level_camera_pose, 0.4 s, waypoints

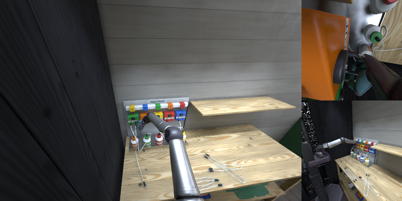R -156 687 771, -90 23 36, 18 97 -16, 1, tips 16 35 106, 18 57 108, 7 45 63, -10 43 56, -22 42 51. Base. Camera 925, 0 47 88, 100 0 0
R461672443410523536518597484001t500500500i500500500m500500500r500500500l500500500 B500500500

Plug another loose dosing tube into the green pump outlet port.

R462671445409524535520597485000t505521487i505479485
